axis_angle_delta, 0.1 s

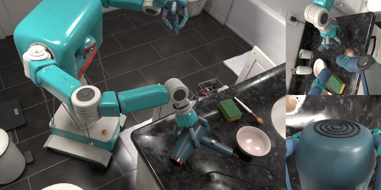R 697 -325 83, 47 -17 -86, 35 -87 36, 92, tips 0 -50 123, 53 0 123, 0 55 124, -55 0 123. L 533 -40 337, 23 -82 -53, -97 -15 -19, 16, tips 0 15 123, 96 0 109, 0 -14 123, -95 0 110. Camera 609 -832 892, -14 61 -78, 96 28 5

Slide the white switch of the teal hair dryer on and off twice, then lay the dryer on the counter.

right position: 1.5 -2.3 -1.5; rotation: 0.58 0.50 -0.64 2.6; gripper: 7.7; thumb: 0.0 3.3 -0.8; index: -5.1 0.1 -1.6; middle: 0.2 -5.3 -1.4; ring: 5.2 0.1 -1.5
left position: 0.0 0.0 0.0; thumb: 0.0 0.0 0.0; index: 0.0 0.0 -0.1; middle: 0.0 0.0 0.0; ring: -0.2 0.0 -0.1
